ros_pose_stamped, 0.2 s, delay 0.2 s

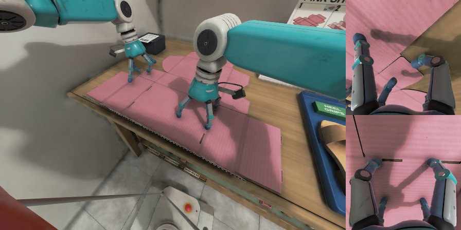R 414 47 13, 0 0 -100, -64 77 0, 119, tips 0 -66 123, 67 0 122, 0 66 123, -65 0 123. L 549 339 16, -3 -25 -97, 12 96 -25, 44, tips 0 28 111, 90 0 114, 0 -28 111, -92 0 112. Base. Head 22 51. Camera 145 28 307, 58 24 -78, 38 -93 0
right_pose: {position: {x: 0.4140, y: 0.0473, z: 0.0132}, orientation: {x: -0.339, y: 0.941, z: 0.002, w: 0.002}}
right_gripper: {position: 0.1192}
right_thumb: {thumb_x: 0.0000, thumb_y: -0.0661, thumb_z: 0.1226}
right_index: {index_x: 0.0674, index_y: 0.0000, index_z: 0.1223}
right_middle: {middle_x: 0.0000, middle_y: 0.0665, middle_z: 0.1228}
right_ring: {ring_x: -0.0655, ring_y: 0.0000, ring_z: 0.1229}
left_pose: {position: {x: 0.5493, y: 0.3392, z: 0.0156}, orientation: {x: -0.064, y: -0.990, z: 0.127, w: 0.008}}
left_gripper: {position: 0.0436}
left_thumb: {thumb_x: 0.0000, thumb_y: 0.0285, thumb_z: 0.1111}
left_index: {index_x: 0.0902, index_y: 0.0000, index_z: 0.1136}
left_middle: {middle_x: 0.0000, middle_y: -0.0285, middle_z: 0.1110}
left_ring: {ring_x: -0.0919, ring_y: 0.0000, ring_z: 0.1123}
base: {forward: 0.0000, left: 0.0000, turn_left: 0.000}
head: {pan: 0.389, tilt: 0.894}

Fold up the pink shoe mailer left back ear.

right_pose: {position: {x: 0.4123, y: 0.0443, z: -0.0038}, orientation: {x: -0.338, y: 0.941, z: 0.000, w: 0.002}}
right_gripper: {position: 0.1158}
right_thumb: {thumb_x: 0.0000, thumb_y: -0.0644, thumb_z: 0.1236}
right_index: {index_x: 0.0638, index_y: 0.0000, index_z: 0.1236}
right_middle: {middle_x: 0.0000, middle_y: 0.0639, middle_z: 0.1239}
right_ring: {ring_x: -0.0639, ring_y: 0.0000, ring_z: 0.1238}
left_pose: {position: {x: 0.5505, y: 0.3398, z: 0.0118}, orientation: {x: -0.064, y: -0.990, z: 0.126, w: 0.008}}
left_gripper: {position: 0.0439}
left_index: {index_x: 0.0943, index_y: 0.0000, index_z: 0.1100}
left_middle: {middle_x: 0.0000, middle_y: -0.0288, middle_z: 0.1111}
left_ring: {ring_x: -0.0958, ring_y: 0.0000, ring_z: 0.1084}
base: {forward: -0.0002, left: 0.0000, turn_left: 0.000}
head: {pan: 0.386, tilt: 0.894}
